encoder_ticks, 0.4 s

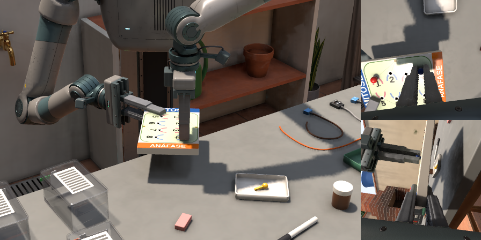R joints 3 21 -33 137 -145 35 -100, 470 46 880, 57 82 2, 1 1 -100, 18. L joints 117 24 -120 102 -69 69 -23, 591 110 907, 1 1 -100, 100 0 1, 12. Torso joints 596. Camera 1797 124 1607, -87 -2 -49, -3 100 1
2078,2286,1670,3611,403,2445,909,18,3382,2322,679,3212,1266,2828,1791,12,596

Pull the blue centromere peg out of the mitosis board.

2080,2286,1670,3614,398,2456,919,0,3411,2324,689,3198,1305,2854,1767,0,596
